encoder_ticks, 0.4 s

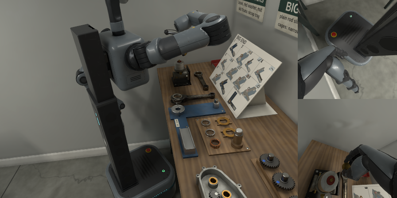R joints 97 69 -80 121 -93 53 -143, 437 6 1039, 0 0 -100, 74 67 0, 21, tips 16 29 123, 25 66 124, 6 66 124, -13 42 57. L joints -49 17 -18 89 29 -51 -26, -62 238 469, -75 -5 -66, -62 42 67, 96, tips 17 13 122, 29 -106 123, 6 -107 125, -18 -107 121. Torso joints 619. Base. Camera -265 -980 1501, 34 77 -54, 88 -46 -12
3155,2834,1141,3426,986,2655,419,21,16,29,123,25,66,124,6,66,124,-13,42,57,1486,2236,1840,3056,2374,1464,1752,96,17,13,122,29,-106,123,6,-107,125,-18,-107,121,619,0,0,2048

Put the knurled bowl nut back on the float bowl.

3134,2927,1185,3510,1083,2645,292,6,20,52,115,24,54,121,6,54,119,-13,42,57,1486,2236,1840,3056,2373,1463,1753,96,17,13,122,29,-106,123,6,-107,125,-18,-107,121,619,0,0,2048
